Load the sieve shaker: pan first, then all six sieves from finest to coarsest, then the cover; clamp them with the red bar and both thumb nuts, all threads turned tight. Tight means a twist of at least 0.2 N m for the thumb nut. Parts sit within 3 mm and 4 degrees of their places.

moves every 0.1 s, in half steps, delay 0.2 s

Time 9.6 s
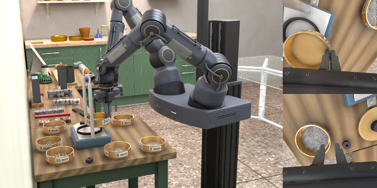C515 R461629662500600500400500494024e476499690 L458623618501600500583499556003e512518581

L483494495
hold
hold
L503498500
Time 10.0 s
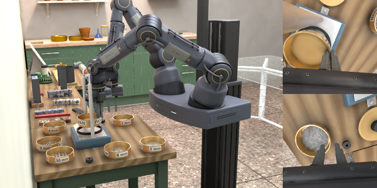C515 R461629662500600500400500494024e476499690 L451622617501600500583500556003e508523583

R503502500 L503500500
R501516499 L501510501
R503532497 L500522500
R503544497 L500526500
R503546497 L501522499
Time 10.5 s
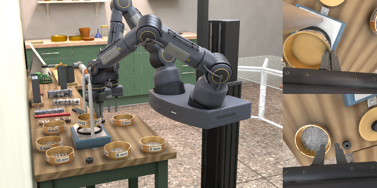C515 R461630662500600500400500494024e475499689 L451623618500600500583500556003e508523583

R503540500 L503518500
R503530500 L501516499
R503516500
hold
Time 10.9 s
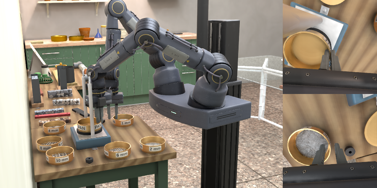C515 R461640662500600500400500494024e469505680 L450629618501600500583500556003e506526584

L503500500
hold
R501498501500500500476 L503502500500500500521
hold
hold
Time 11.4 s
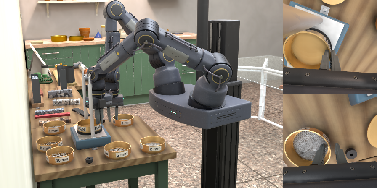C515 R461642662500600500400500494024e468507678 L450630618500600500583500556003e506526584

R501498499
L503498500
hold
hold
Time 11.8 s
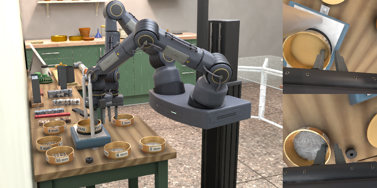C515 R461642662500600500400500494013e467507678 L450630618500600500583500556024e505527584

hold
R503482500 L503480500e506496491
R503466500500504500500 L503460500
R504462499500518500500 L504442499500502500500
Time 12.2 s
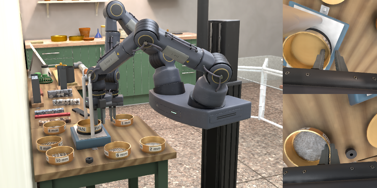C515 R461642662500600500400500494003e468507678 L450630618500600500583500556024e505527584

R504466496500530500500 L513438496500506500500
R503470491500536500500 L536456482500512500500
R503470491500538500500 L566482469500516500500
R503472489500540500500 L586504460500520500500
